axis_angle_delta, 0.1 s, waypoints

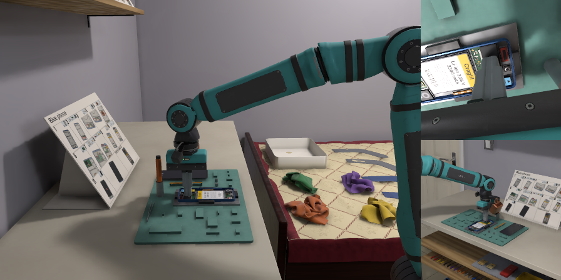R 686 -127 836, 0 0 -100, 100 9 0, 0. Base. Camera 538 821 1274, 8 -95 -29, -100 -8 -1

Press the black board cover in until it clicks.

position: -0.1 0.0 -1.1; rotation: -0.03 -0.07 -1.00 0.8
base: 0.0 0.0 0.0
